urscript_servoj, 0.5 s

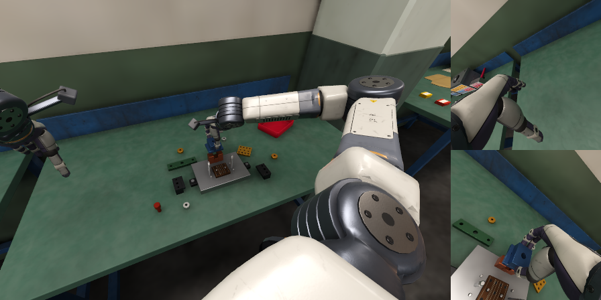R joints 106 82 -117 119 46 -63 76, 514 -418 126, 7 -3 -100, 91 -40 8, 44, tips 15 15 125, 25 74 125, 6 75 125, -10 42 56, -22 42 51. L joints 83 14 -66 87 46 -97 62, 626 -3 252, 0 0 -100, -100 0 0, 96, tips 15 12 123, 21 -106 124, 4 -106 125, -13 -107 122, -28 -104 102. Torso joints 715. Base. Head -46 43. Camera 109 -60 582, 51 -53 -68, -72 -69 0
servoj([1.8556, 1.4247, -2.0505, 2.0838, 0.7952, -1.0971, 1.3179]) # right
rq_move(138) # right
set_thumb([0.015, 0.015, 0.125]) # right
set_index([0.025, 0.074, 0.125]) # right
set_middle([0.006, 0.075, 0.125]) # right
set_ring([-0.010, 0.042, 0.056]) # right
set_little([-0.022, 0.042, 0.051]) # right
servoj([1.4440, 0.2377, -1.1495, 1.5265, 0.8112, -1.6846, 1.0789]) # left
rq_move(0) # left
set_thumb([0.015, 0.012, 0.123]) # left
set_index([0.021, -0.106, 0.124]) # left
set_middle([0.004, -0.106, 0.125]) # left
set_ring([-0.013, -0.107, 0.122]) # left
set_little([-0.028, -0.104, 0.102]) # left
set_torso([0.715])
set_base([0.000, 0.000, 0.0000])
set_head([-0.8034, 0.7517])

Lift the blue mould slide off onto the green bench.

servoj([1.6882, 1.2292, -2.0777, 1.7391, 0.7552, -0.8484, 1.3633]) # right
rq_move(177) # right
set_thumb([0.017, 0.047, 0.117]) # right
set_index([0.022, 0.059, 0.122]) # right
set_middle([0.006, 0.059, 0.120]) # right
servoj([1.4445, 0.2412, -1.1473, 1.5337, 0.8127, -1.6877, 1.0809]) # left
set_base([0.000, 0.000, 0.0001])
